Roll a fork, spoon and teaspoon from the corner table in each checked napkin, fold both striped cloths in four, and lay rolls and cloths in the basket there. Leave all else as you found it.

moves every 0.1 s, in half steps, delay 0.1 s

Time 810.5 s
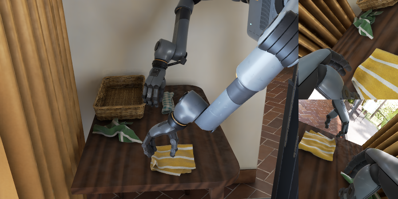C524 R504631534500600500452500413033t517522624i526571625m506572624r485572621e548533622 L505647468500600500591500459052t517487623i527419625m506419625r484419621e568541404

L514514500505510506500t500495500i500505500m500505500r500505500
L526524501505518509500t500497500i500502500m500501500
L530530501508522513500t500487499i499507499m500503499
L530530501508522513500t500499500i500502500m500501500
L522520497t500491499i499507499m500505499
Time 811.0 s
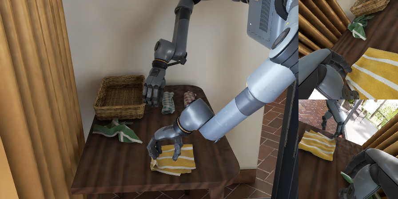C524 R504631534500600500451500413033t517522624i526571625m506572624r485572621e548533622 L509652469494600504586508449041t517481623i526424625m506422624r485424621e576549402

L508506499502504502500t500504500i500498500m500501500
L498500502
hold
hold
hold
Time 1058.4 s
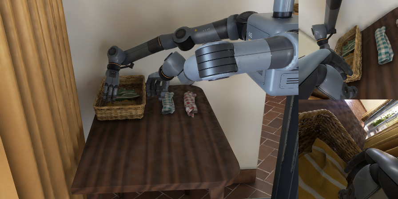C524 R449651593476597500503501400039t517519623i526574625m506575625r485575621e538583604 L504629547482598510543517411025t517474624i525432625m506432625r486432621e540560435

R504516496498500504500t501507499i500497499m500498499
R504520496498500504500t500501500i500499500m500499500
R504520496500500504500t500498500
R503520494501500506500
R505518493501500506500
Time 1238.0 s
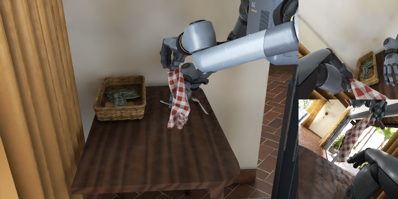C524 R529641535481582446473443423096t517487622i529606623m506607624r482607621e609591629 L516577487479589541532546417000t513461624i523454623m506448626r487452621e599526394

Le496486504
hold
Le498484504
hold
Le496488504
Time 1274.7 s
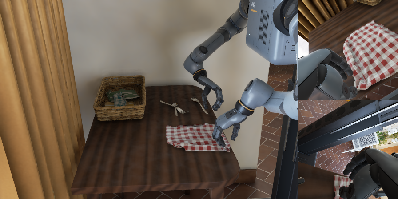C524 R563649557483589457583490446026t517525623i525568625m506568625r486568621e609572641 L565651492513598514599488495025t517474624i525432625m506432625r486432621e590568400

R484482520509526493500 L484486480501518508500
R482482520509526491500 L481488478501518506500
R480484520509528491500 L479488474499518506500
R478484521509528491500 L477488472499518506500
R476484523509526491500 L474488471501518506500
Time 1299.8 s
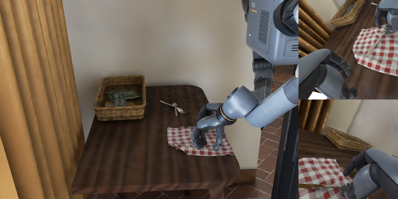C524 R551654525459591511438464569011t517527623i525565625m506543575r487540567e626611582 L545643470500600500578500437028t517476624i526431624m506431624r485430621e594538393

R493482525500478486500
R490484537500476484500
R487484548502476484500e498484571
R486484556502476484500e495478577
R483486560500476484500
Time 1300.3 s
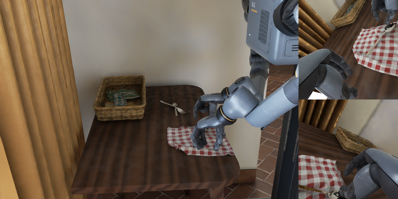C524 R549650534470595505421472555011t517527623i525565625m506543575r487540567e627609594 L545643470500600500578500437028t517476624i526431624m506431624r485430621e594538393

R481490565500474484500
R481490565502474484500
R481492563502476484500
R479496563502476486500
R477500563503474490500e480448575
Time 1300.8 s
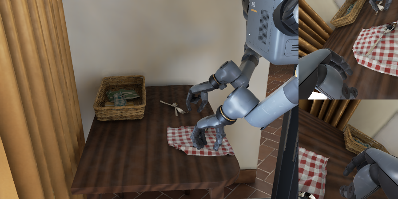C524 R544648552485599500407486534011t517527623i525565625m506543575r487540567e626599615 L545643470500600500578500437028t517476624i526431624m506431624r485430621e594538393

R475500561503474492500e476440573
R471500564501474492500e478434567
R470502568501474492500e475428563
R468504568503474492500e472426558
R466506570503474492500e470422550
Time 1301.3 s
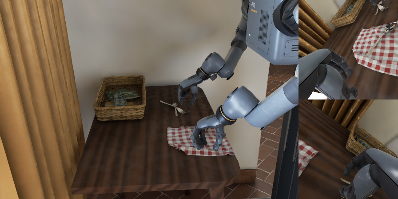C524 R537648569494600499401494509011t517527623i525565625m506543575r487540567e620582635 L545643470500600500578500437028t517476624i526431624m506431624r485430621e594538393

R462508575501474492500e467422542
R464508571501476494500e468428534
R477504543502486496500
R492500515
hold
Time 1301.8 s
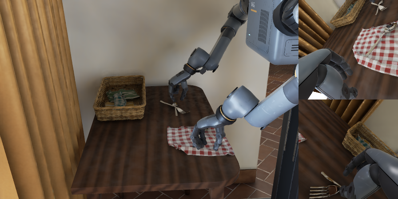C524 R529650585500600500401500489011t517527623i525565625m506543575r487540567e612564645 L545643470500600500578500437028t517476624i526431624m506431624r485430621e594538393

hold
hold
hold
R494502505500496500500 L499502528500496500500t500499500i500501501r500501500
R489504511500492500500 L498502557500492500500
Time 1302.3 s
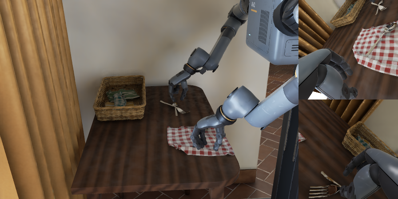C524 R529650585500600500401500489011t517527623i525565625m506543575r487540567e612564645 L545643470500600500578500438028t517476624i526431624m506431624r485430621e594538393

R488504516500490500500 L498502569500488500500i500501500e449544514
R486504516500490500500 L498504567498488500500
R486504516500490500500 L500506566500488500500
R487504514500490500500 L499508564500488500500
R487504514500490500500 L499508564500490500500
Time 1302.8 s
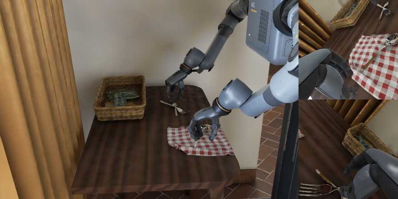C524 R525651589500600500402500480011t517527623i525565625m506543575r487540567e609561646 L544645489500600500585500447027t517475624i525432625m506431624r485431621e582551397

R487504514500490500500 L501510564500490500500
R486504516500490500500 L501512564500490502500e457558543
R488504516500490500500 L501512564500492502500
R487504514500492500500 L501514564500494500500
R487504514500492500500 L503518564500494500500
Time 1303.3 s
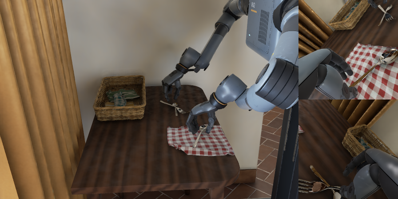C524 R522653593500600500405500470011t517527623i525565625m506543575r487540567e605557647 L545648508500600500589500455027t517475624i525432625m506431624r485431621e569570411

R487504514500490500500 L503520564500494500500
R487502514500490500500 L503520558500494500500e478546555
R491502509 L500512536500496502500e484524536
hold
hold
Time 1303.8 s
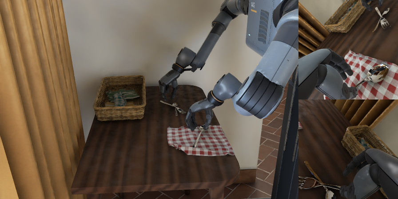C524 R519654596500600500407500464011t517527623i525565625m506543575r487540567e603555647 L545652520500600500591500459027t517475624i525432625m506431624r485431621e564580422

hold
hold
hold
R495512507500496500500i500499500 L500514500t500498500i500501500r500502500
R491522511500492502500t501505499i500494498m500500499r500500499 L500526500t500493498i500504499m500501500
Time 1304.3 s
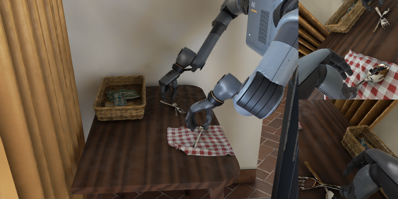C524 R519655597500600500407500463011t517527623i525565625m506543575r487540567e602556647 L545653520500600500591500459026t517475624i525432625m506431624r485431621e564580422

R491524509500492502500t500501500i500499500m500501500r500499500 L500528500t500498500i500501500r500502500
R497522506t501503499i500497499r500500499 L500524500t500496499i500502499
R498520502500498500500t500507498i499493498m500500497r500500498 L500522498t501491498i500505499m500502500
R500520500t500499501i500501501m500499500r500500501 L502518500t500501500i500499500m500499500
R500518500t500501500i500499500r500500501 L502514500t500505501m500501500
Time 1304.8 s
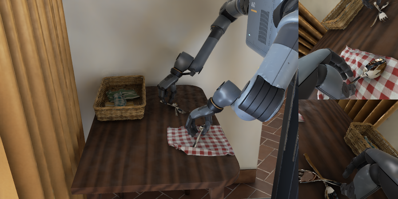C524 R517660598500600500409500459001t517533622i525558623m506544573r487540565e601559646 L545660519500600500591500459015t517466622i525437624m506433624r486433621e566582423

R500514500t500496501i501505501m500500502 L500512500
R500508500t500498501
Ri500503501
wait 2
Rt500504500i500498500 Lt500498500i500501500m500502500r500503500
R502498500t500506500i500495500 L500498500t500496500i500503500m500504500r500505500
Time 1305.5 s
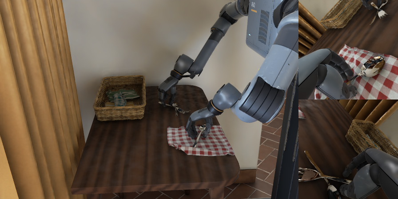C524 R517663598500600500409500459008t517529624i525563625m506544575r487540566e601562645 L545662520500600500591500459023t517473623i525433624m506433624r486433621e566584423

Rt500506500i500495500 Lt500496500
Rt500505500i500495500 Lt500496500i500503500m500504500r500505500
Rt500505500i500494500 Lt500496500i500503500m500504500r500505500
Ri500496500 Li500503500m500504500r500505500
Rt501504498i500496498m500500499 Lt500496500i500504500m500504500r500505500
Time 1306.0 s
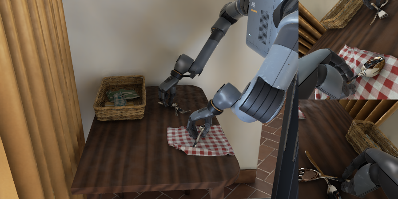C524 R518662598500600500409500460000t517536624i524558626m506544575r487540566e601562645 L545661520500600500591500459013t517467623i525437624m506439624r486440621e566583423

Rt501508497i499493496m500500497r500500498 Lt500496500i500504500m500504500r500505500
Rt501511496i499490495r500500497 Lt500496500i500504500m500504500r500505500
Rt501509497i499492497m500500497r500500497 Lt500501500i500504500m500499500
Rm500500497r500500497 Li500504500m500499500
Rt501505498i499494498m500500497r500500497 Lt500498500i500499500m500501500
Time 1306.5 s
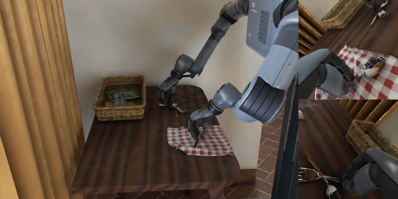C524 R518662598500600500409500460000t517542622i524552623m506544572r487540564e601562645 L545661520500600500591500459005t517464624i524443625m506443625r487448621e566583423

Rt500500502i500500502m500500504r500500504 Lt500493498i500500499m500503499
Lt501489497i500502499
Ri500498501 Lt501489496i500505498m500503498
Rt501504498i500495498m500500501r500500501 Lt501491497i500506498m500503499
Rt501507498i499493498m500500499r500500499 L500498500m500504499
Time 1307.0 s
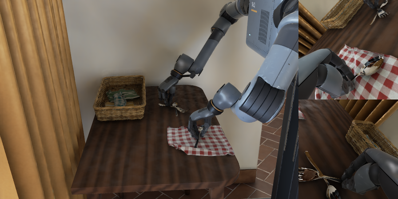C524 R517662598499600500409500459000t516541624i524553625m506544574r487540567e601562645 L545661520500600500591500459002t517461623i524442625m506443624r487448621e566583423

R500500500t501502499i500498499 L500494500
Rt501494500i501506500m500500501r500501500 L500492500500498500500
R502498500t501489500i501509499m500500501r500500501 L500490498
R502498498t500490500i501512500 L502492498500498500500t500498500i500503500m500500499
Rt500493500i501509500 L502496500500494500500t500499500i500501500e496498502
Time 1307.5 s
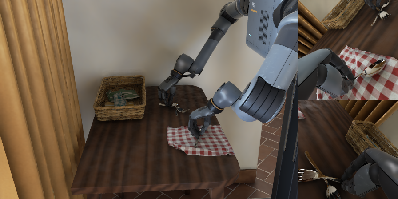C524 R518662598500600500409500460000t517536624i524555625m506544575r487540566e601562645 L545660519500600500592500460000t517457622i524446623m506446624r487448621e566583423

R500498498 L504498500500490500500t500498499
Ri500501500 L504498498500488500500t500502502i500500501m500500502
R502500498 L507498495500486500500t500500502i500503501m500502502
L509500495500484500500m500503501
R502500498 L509500495500484500500t500497499i500503499m500502499
